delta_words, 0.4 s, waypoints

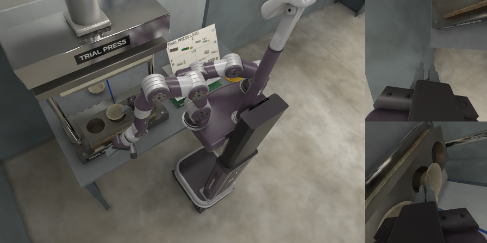R -253 1204 792, -75 65 -7, -65 -76 -6, 7. L -278 1142 499, -67 70 -23, 66 71 24, 15. Base. Camera 2209, 6 85 52, 100 -7 0

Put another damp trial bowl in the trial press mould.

R left 4 down 32 away 4 tipright 1 close 7 L right 0 B500500500
